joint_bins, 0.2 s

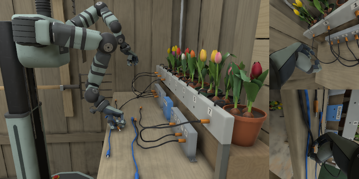R joints 86 -13 21 112 79 52 28, 398 -188 802, 19 -55 -81, 95 32 0, 2, tips 14 28 90, 16 48 92, 6 37 55, -8 34 49. L joints 132 30 41 121 70 13 31, 484 263 1030, 0 0 -100, -77 -64 0, 12, tips 14 -22 90, 14 -57 91, 6 -37 63, -8 -34 55. Torso joints 799. Base. Camera 429 -961 1198, 5 96 -26, 100 -6 -1

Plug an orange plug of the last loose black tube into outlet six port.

126 137 138 129 138 133 125 0 128 129 127 128 127 127 128 129 127 128 128 128 128 128 128 128 128 128 128 39 128 128 128 128 128 128 128 128 128 128 128 128 128 128 128 128
